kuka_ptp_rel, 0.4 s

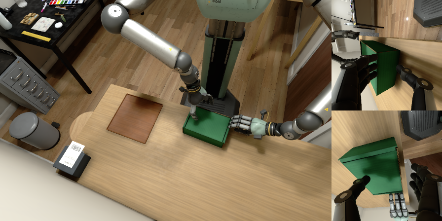R joints 90 29 -116 114 -47 -15 6, 458 -26 930, 14 30 -94, -95 31 -4, 94, tips 0 -48 145, 23 63 147, 0 64 147, -23 63 147. L joints 59 51 -94 82 -38 38 24, 480 148 882, -11 -83 -55, 8 55 -83, 43, tips 0 31 145, 23 -29 146, 0 -29 146, -23 -29 146. Torso joints 839. Base. Camera 915 12 1774, -43 -22 -88, -29 95 -9

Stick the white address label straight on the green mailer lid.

R: PTP_REL {A1 -5.46, A2 18.77, A3 -0.13, A4 9.33, A5 15.04, A6 -6.70, A7 1.87}
R: GRIP(91.0)
R: SET_thumb({thumb_x 0.0, thumb_y -13.1, thumb_z -0.1})
R: SET_index({index_x 0.0, index_y -13.7, index_z 0.0})
R: SET_middle({middle_x 0.0, middle_y -14.1, middle_z -0.1})
R: SET_ring({ring_x 0.0, ring_y -14.0, ring_z 0.0})
L: PTP_REL {A1 -0.04, A2 -0.05, A3 -0.04, A4 -0.14, A5 0.03, A6 0.08, A7 -0.08}
L: GRIP(27.9)
